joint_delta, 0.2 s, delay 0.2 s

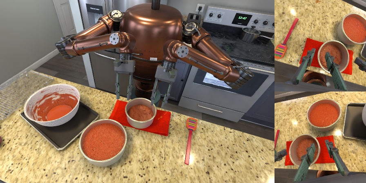R joints 73 41 -48 118 -121 100 71, 520 -25 152, 50 11 -86, 16 -99 -4, 41. L joints 62 56 -37 123 -114 102 69, 505 156 149, 43 -4 -90, 2 -100 5, 42. Torso joints 424. Camera 1029 175 712, -70 -18 -70, -28 96 4

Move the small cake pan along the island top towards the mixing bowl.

R504481495489500500510500 L499501502500501498499500
